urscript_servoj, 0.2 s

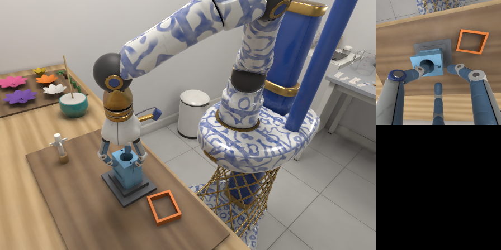R joints -38 37 -54 105 28 59 -77, 488 -34 147, -8 -7 -99, 63 77 -11, 42, tips 0 -29 146, 25 15 146, -25 14 146. Torso joints 493. Base. Camera 706 392 602, -58 -57 -59, -74 66 9
servoj([-0.6615, 0.6438, -0.9350, 1.8288, 0.4950, 1.0271, -1.3503])
rq_move(180)
set_thumb([0.000, -0.029, 0.146])
set_index([0.025, 0.015, 0.146])
set_middle([-0.025, 0.014, 0.146])
set_torso([0.493])
set_base([0.000, 0.000, 0.0000])

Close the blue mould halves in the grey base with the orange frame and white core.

servoj([-0.7355, 0.6181, -0.9623, 1.8586, 0.4974, 1.0320, -1.2352])
rq_move(127)
set_thumb([0.000, -0.046, 0.146])
set_index([0.040, 0.023, 0.146])
set_middle([-0.040, 0.023, 0.146])
